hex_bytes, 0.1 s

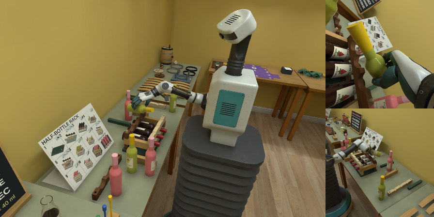R -112 698 1242, -46 89 1, -74 -38 -55, 51, tips 16 13 124, 21 78 125, 4 80 126, -12 77 122, -28 88 110. Base. Camera 902, 4 48 87, 100 -7 0

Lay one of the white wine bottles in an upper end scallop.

8397C67D18147BD723A0E800800800800800800800800800800800800800800800800800800
